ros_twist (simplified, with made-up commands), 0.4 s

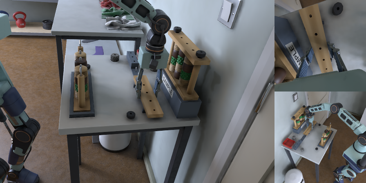R 681 114 31, 0 0 -100, -92 -39 0, 55. Camera 726 -631 541, -9 82 -57, 98 19 11

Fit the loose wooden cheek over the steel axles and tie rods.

twist: {linear: {x: -0.023, y: -0.005, z: 0.087}, angular: {x: 0.00, y: 0.00, z: 0.00}}
gripper: {position: 0.044}
